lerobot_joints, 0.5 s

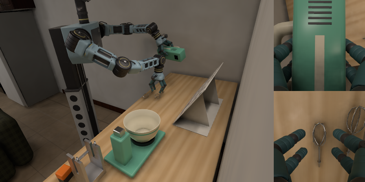R joints 53 6 -64 60 -132 94 77, 509 -54 73, -8 -10 -99, -87 50 2, 44, tips 19 -30 131, 19 30 131, -19 30 131, -19 -30 131. L joints 79 48 -79 100 -119 66 -86, 613 171 286, 56 -15 -82, -67 -66 -34, 64, tips 19 40 131, 19 -41 131, -19 -41 131, -19 40 131. Torso joints 772. Base. Camera 459 -1097 625, -8 88 -47, 100 5 -8
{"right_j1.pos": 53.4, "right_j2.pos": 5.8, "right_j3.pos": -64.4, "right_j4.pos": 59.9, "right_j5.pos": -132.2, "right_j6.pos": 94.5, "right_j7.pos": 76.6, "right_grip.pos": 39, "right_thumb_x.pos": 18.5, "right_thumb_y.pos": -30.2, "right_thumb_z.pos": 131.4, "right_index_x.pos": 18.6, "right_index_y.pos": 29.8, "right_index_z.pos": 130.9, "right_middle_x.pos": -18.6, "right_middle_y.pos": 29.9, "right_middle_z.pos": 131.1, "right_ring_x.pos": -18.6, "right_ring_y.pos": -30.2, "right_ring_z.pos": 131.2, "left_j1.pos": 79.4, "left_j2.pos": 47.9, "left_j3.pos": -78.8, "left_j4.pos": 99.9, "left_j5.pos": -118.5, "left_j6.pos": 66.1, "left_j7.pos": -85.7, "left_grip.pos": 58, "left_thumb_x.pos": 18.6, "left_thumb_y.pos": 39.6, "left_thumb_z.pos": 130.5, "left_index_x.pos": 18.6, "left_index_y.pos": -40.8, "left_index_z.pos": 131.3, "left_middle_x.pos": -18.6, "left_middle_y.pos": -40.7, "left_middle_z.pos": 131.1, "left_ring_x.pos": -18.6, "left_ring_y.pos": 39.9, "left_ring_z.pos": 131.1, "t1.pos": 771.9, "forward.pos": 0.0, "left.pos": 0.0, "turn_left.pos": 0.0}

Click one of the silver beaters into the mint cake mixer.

{"right_j1.pos": 51.5, "right_j2.pos": 2.1, "right_j3.pos": -66.2, "right_j4.pos": 49.5, "right_j5.pos": -133.2, "right_j6.pos": 86.7, "right_j7.pos": 73.5, "right_grip.pos": 29, "right_thumb_x.pos": 18.5, "right_thumb_y.pos": -22.3, "right_thumb_z.pos": 131.4, "right_index_x.pos": 18.6, "right_index_y.pos": 23.5, "right_index_z.pos": 131.0, "right_middle_x.pos": -18.6, "right_middle_y.pos": 23.4, "right_middle_z.pos": 131.1, "right_ring_x.pos": -18.6, "right_ring_y.pos": -23.7, "right_ring_z.pos": 131.3, "left_j1.pos": 79.4, "left_j2.pos": 48.1, "left_j3.pos": -78.7, "left_j4.pos": 100.4, "left_j5.pos": -118.7, "left_j6.pos": 66.2, "left_j7.pos": -85.4, "left_grip.pos": 44, "left_thumb_x.pos": 18.6, "left_thumb_y.pos": -5.4, "left_thumb_z.pos": 114.5, "left_index_x.pos": 18.6, "left_index_y.pos": 22.9, "left_index_z.pos": 95.3, "left_middle_x.pos": -18.6, "left_middle_y.pos": 23.0, "left_middle_z.pos": 94.1, "left_ring_x.pos": -18.6, "left_ring_y.pos": -23.1, "left_ring_z.pos": 96.1, "t1.pos": 772.1, "forward.pos": 0.1, "left.pos": 0.0, "turn_left.pos": 0.0}
